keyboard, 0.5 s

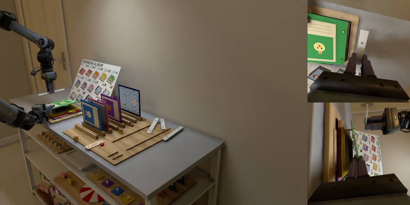R -573 487 1288, 25 2 97, -11 -99 4, 5. L -640 443 1456, 0 100 0, -71 0 70, 19. Base. Camera 555, 0 34 94, 100 1 0

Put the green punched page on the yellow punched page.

R> d1 f11 k2 l1 x5 L> x5
